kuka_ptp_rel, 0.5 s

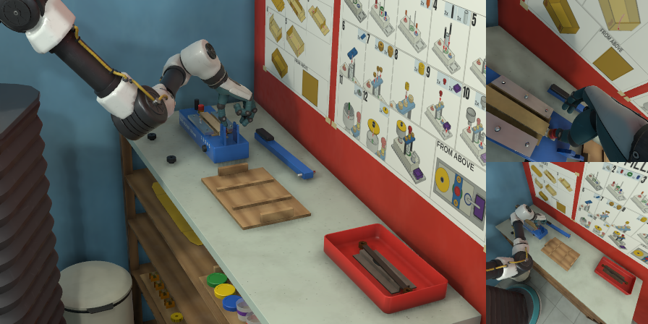R joints 10 37 85 6 -76 60, 444 -544 91, 1 2 -100, 49 -87 -1, 38, tips 15 18 125, 23 71 125, 7 71 125, -10 40 66, -21 39 59. Torso joints 431. Base. Camera -1464 -777 859, 90 10 -42, 11 -99 0

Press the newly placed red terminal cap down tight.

PTP_REL {A1 -0.27, A2 0.82, A3 2.97, A4 0.75, A5 -2.71, A6 0.23}
GRIP(21.0)
SET_thumb({thumb_x 0.8, thumb_y 7.1, thumb_z -1.4})
